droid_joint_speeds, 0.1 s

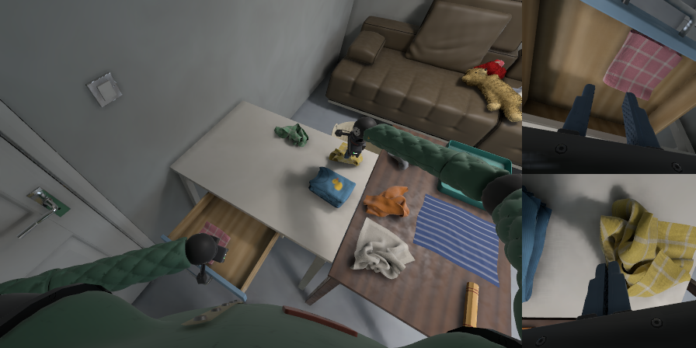R joints 55 38 -78 67 -116 62 -53, 903 -335 847, 15 2 -99, 98 -9 15, 2. L joints 2 51 -58 129 10 -78 54, 391 201 840, 29 1 -96, 23 97 8, 33. Torso joints 938. Base. Head 6 53. Camera 135 7 1688, 59 6 -81, 10 -100 0

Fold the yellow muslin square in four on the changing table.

[0.08, 0.16, 0.04, 0.32, -0.09, -0.01, 0.17, 1.00, -0.12, 0.11, 0.27, 0.08, 0.17, 0.26, 0.37, 0.70, -0.001, 0.000, 0.000, 0.00, 0.00, 0.00]
